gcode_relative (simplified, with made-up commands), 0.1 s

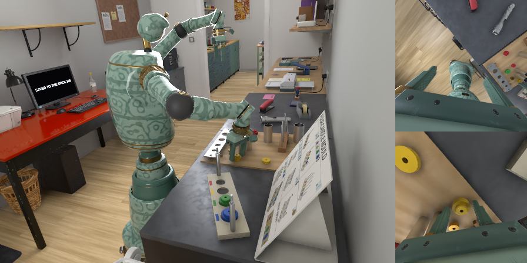R 356 -420 28, -9 15 -99, -90 -44 1, 53. L 474 111 368, 0 0 -100, 0 -100 0, 110. Base. Camera -3 -1360 569, 19 90 -38, 97 -24 -8

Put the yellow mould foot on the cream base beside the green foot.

T1 G91 G1 X-0.5 Y-0.5 Z0.1 A0.0 B0.0 C0.0 S13.2
